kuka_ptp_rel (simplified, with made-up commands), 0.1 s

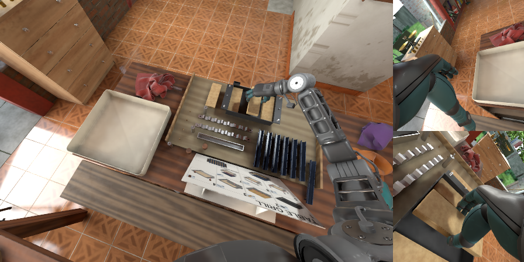R joints 14 49 -6 89 75 -69 -61, 548 -422 935, 17 -12 -98, 54 84 -1, 51, tips 15 14 125, 24 80 126, 7 80 125, -10 43 56. L joints 1 66 37 120 72 -98 15, 422 477 1227, 0 0 -100, -100 0 0, 96, tips 15 12 123, 21 -106 124, 4 -106 125, -13 -107 122. Torso joints 503. Base. Head -15 68. Camera 215 -15 1562, 36 -10 -93, -26 -97 0

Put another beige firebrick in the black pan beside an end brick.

R: PTP_REL {A1 0.12, A2 -0.20, A3 -0.17, A4 -0.36, A5 -0.10, A6 0.16, A7 -0.25}
R: GRIP(36.3)
